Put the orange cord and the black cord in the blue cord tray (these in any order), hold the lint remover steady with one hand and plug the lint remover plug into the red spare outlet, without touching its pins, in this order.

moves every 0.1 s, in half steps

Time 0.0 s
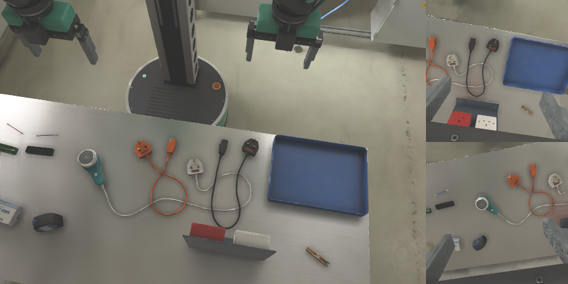C566 R421642360500600501599500484110e340590408 L530647362500600500599500484110e584579437

R497498503 L499498504
hold
L507502504500498500500
R499498504 L519506506500496500500
L533514509499494502500
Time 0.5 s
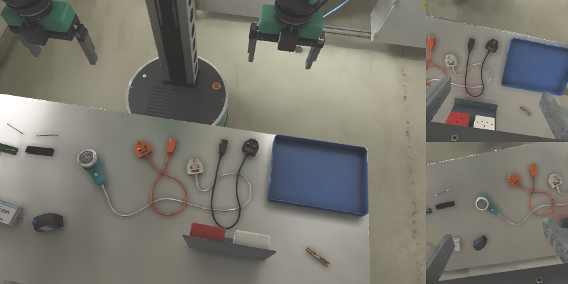C566 R421642360500600501599500484110e340590408 L532648362499600500599501485110e586581438

L545524511499494502500
L552534515501492503500e526536523
L559544520501490503500e528544529
L559554524503490505500e531556534
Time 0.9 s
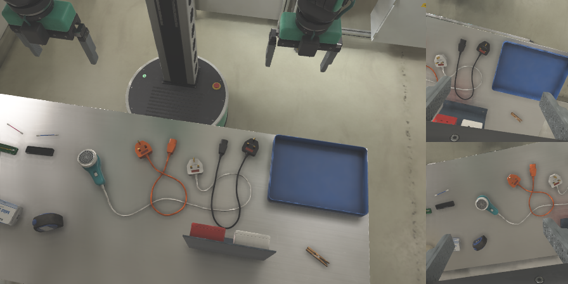C566 R421642360500600501599500484110e340589408 L543656365497600500600503491110e592590444

L556568527504490506500e532574532
L551580530504492506500e528584529
L542592531506492506500
L527602532506494506500
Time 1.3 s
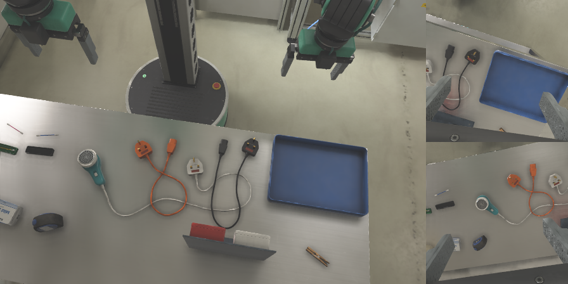C566 R421642360500600501599500484110e340589408 L553673370491600503600509497110e599609452

L513610530506494506500e510608514
Re503502499 L504612520504492501500e501610509
L494614511503492497500e492616499
L475616504501496496500e482630492
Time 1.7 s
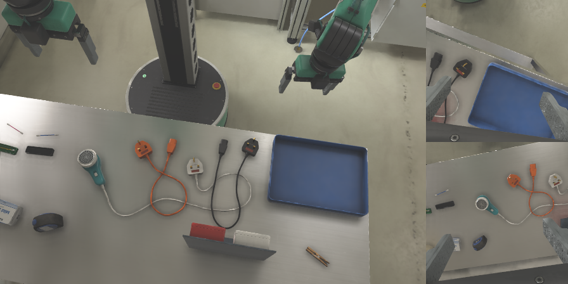C566 R421642360500600501599500484110e340589408 L555694373489599506599511502110e599632454

L454614497501498496500e471630480
L437606492499502496500e462622470
L423594485497506495500e452610461
L413582483496508494500e447598457
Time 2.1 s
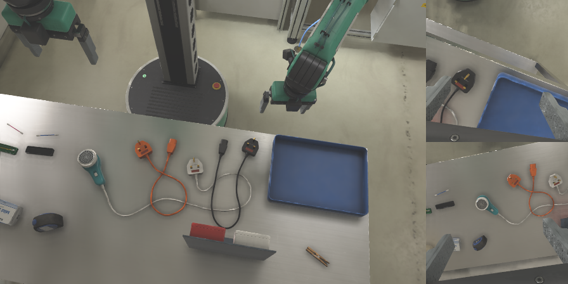C566 R421642360500600501599500484110e340589408 L543720371492599507600508502110e592656449

L408568479496510494500e445584452
L408554479494510494500e445572452
L414540479494512494500e446558454
L419532483493512496500e451548458
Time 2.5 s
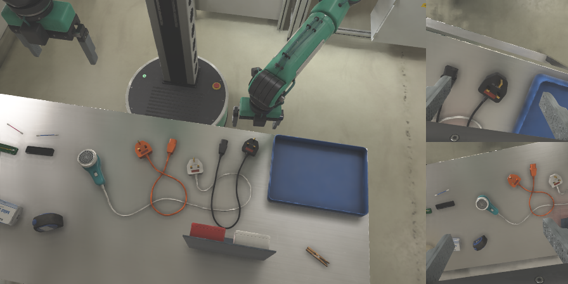C566 R421642360500600501599500484110e340589408 L524733366497600505600503494110e581672439

L429522485493510496500e456536462
L442514489493508496500e463528471
L460508493e474518478
L475504498498502499500
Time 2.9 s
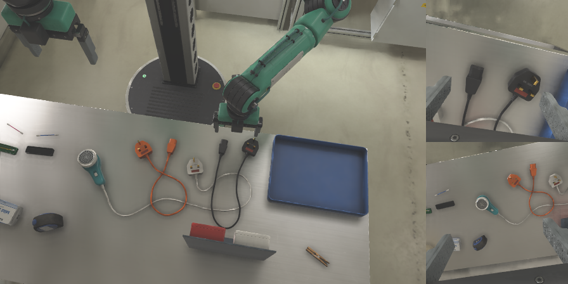C566 R421642360500600501599500484110e341589408 L512737363500600501599500488110e574677433

hold
hold
L499498502
hold
hold
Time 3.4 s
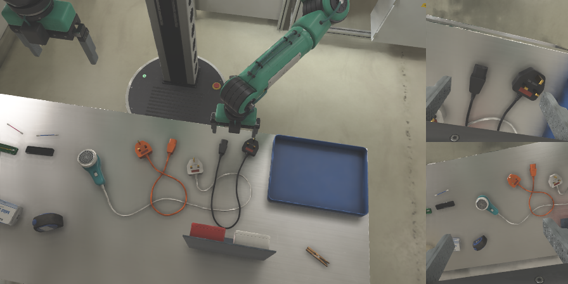C566 R421642360500600501599500484110e341589408 L511737362500600500599500488110e573678432

hold
L499496504
L496496505
hold
hold
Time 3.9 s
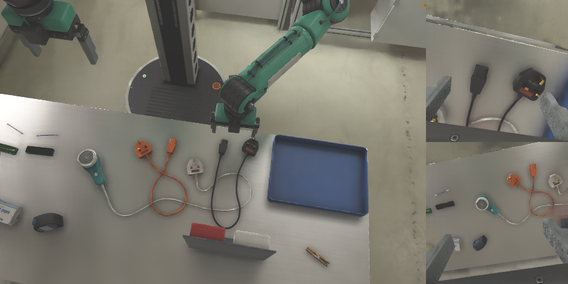C566 R421642360500600501599500484110e341589408 L511737363500600500599500488110e573678432

hold
L498502493
L496506482500500500494
L494516462
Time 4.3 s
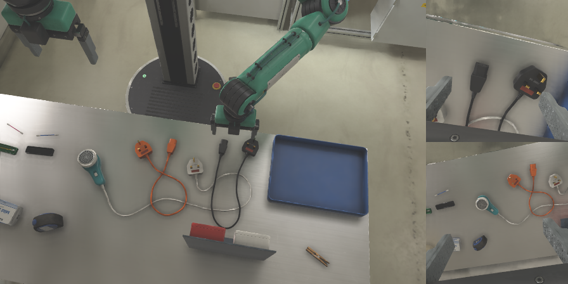C566 R421642360500600501599500484110e341589408 L511738361500600500599500488104e572679431

L492524442498502499495
L487532426
L486536422
L489542439
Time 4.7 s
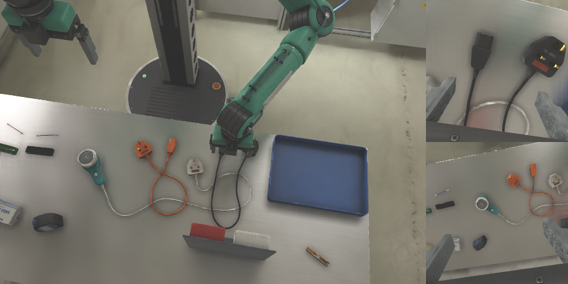C566 R421642360500600501599500484110e341589408 L509744346500600500599500487099e562683423

L494546462
L498546482
L499540496498500499497
L497532501498500499497
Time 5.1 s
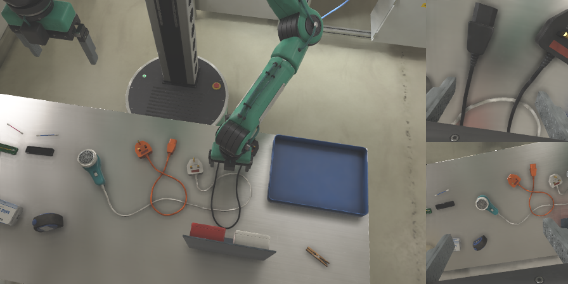C566 R421642360500600501599500484110e341589408 L508754340500600500599500487098e556686420

L499524504
L497512503
L499504502
L499504502500500500460
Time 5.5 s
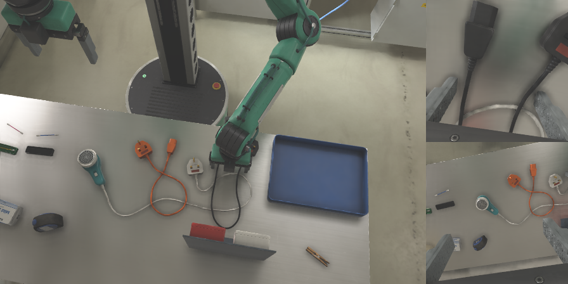C566 R421642360500600501599500484110e341589408 L508757340500600500599500487096e555687420

L499504502500500500460
L499504502500500500460
L499504504500500500490
L501504503500500500490
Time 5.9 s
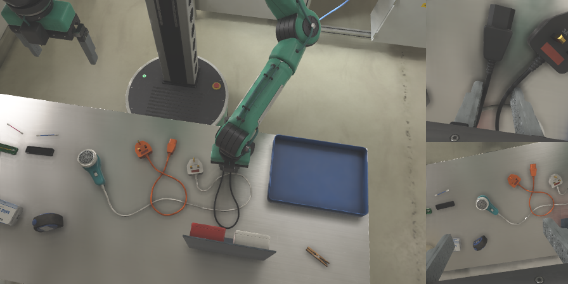C566 R421642360500600501599500484110e341589408 L508757340500600500599500487045e555687420

L501504503500500500460
L499504502500500500490
L499504504500500500483
hold
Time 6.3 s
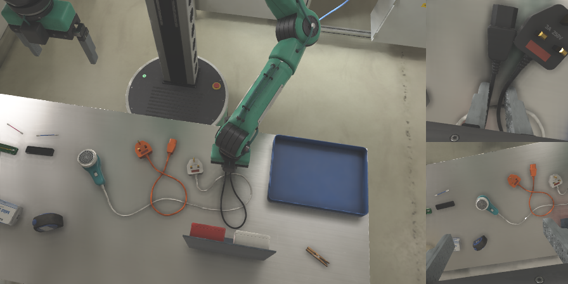C566 R421642360500600501599500484110e341589408 L508757340500600500599500487015e555687420

hold
L499504502
hold
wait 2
L499490504
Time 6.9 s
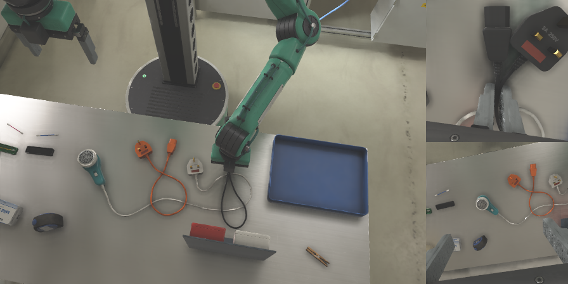C566 R421642360500600501599500484110e341589408 L508757340500600500599500487008e555687420

L501474504
L500442506
L499414510
L499396515
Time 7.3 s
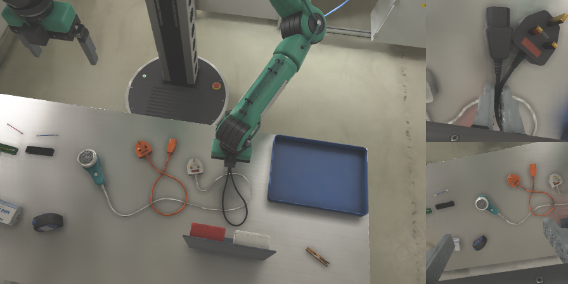C566 R421642360500600501599500484110e341589408 L508747341500600499599500487008e559684421

L501390515
L508390513500496500500e527462490
L522394510500488500500
L543420504502478501500
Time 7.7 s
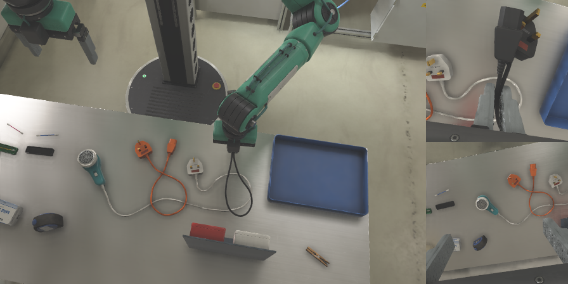C566 R421642360500600501599500484110e341589408 L511725344500600499600500490008e566676421

L562450498502468501500
L572480493503462499500
L573496489501460498500
L572504488500462500500
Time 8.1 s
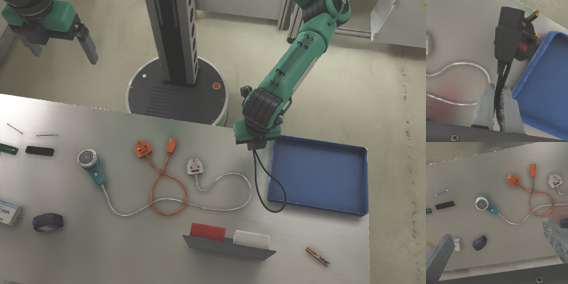C566 R421642360500600501599500484110e341589408 L525719342500600500599500516008e571673424

L572504488498462499500
L571504490500462500500
L573504491500462500500
L571502490500462500500
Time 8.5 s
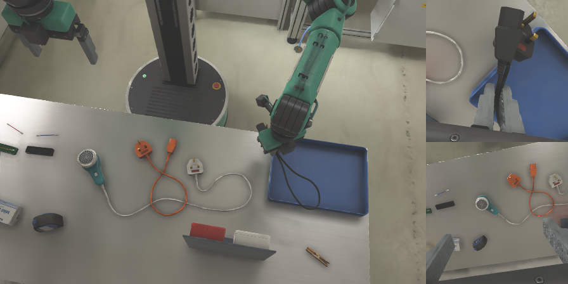C566 R421642360500600501599500484110e340589408 L541721340500600500591500542008e575671427

L571504490499462497500
L572504488499462497500
L571504490500462500500
L566502491500464500500
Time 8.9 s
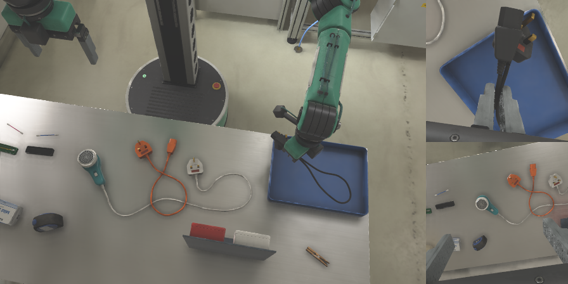C566 R421642360500600501599500484110e340589408 L556722337500600500575500566008e577670429

L559502493500468500500
L542500495498476499500
L526498498498486499500
L510498501501492498500
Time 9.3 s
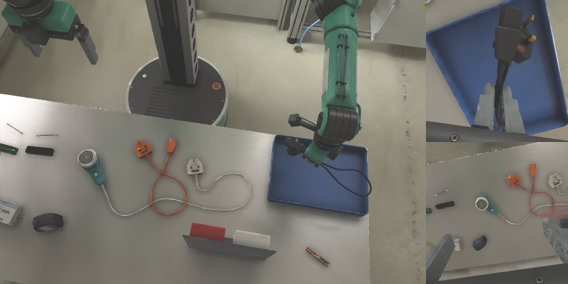C566 R421642360500600501599500484110e340589408 L565723336500600500563500578008e577669429

hold
L497496501500500500500
hold
hold
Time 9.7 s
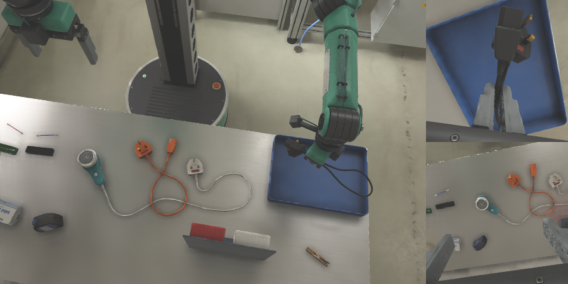C566 R421642360500600501599500484110e340589408 L566723335500600500562500579008e577669429

hold
hold
L499508510
L502524518e504502508
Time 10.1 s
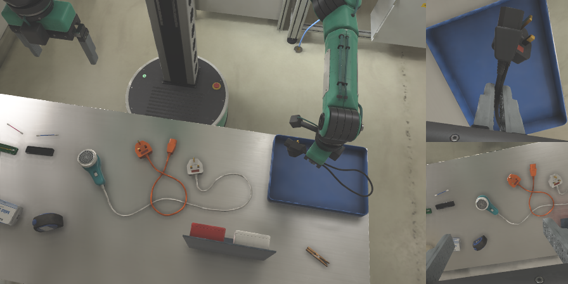C566 R421642360500600501599500484110e340589408 L566724336500600500562500579008e577669429

L506544527500498500500
L509558535
L506566532497496501500
L502566518497496501500
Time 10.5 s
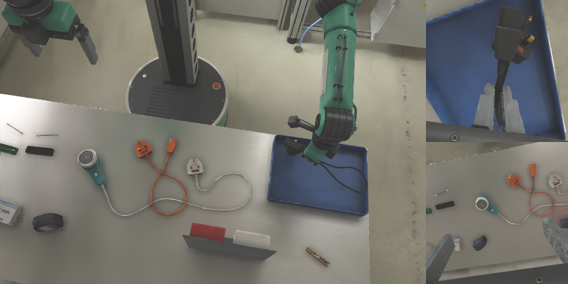C566 R421642360500600501599500484110e340589408 L568736341500600500561500580008e579671434

L491558489500494500500
L482550465500492500500
L482546458
L487548468498496499500
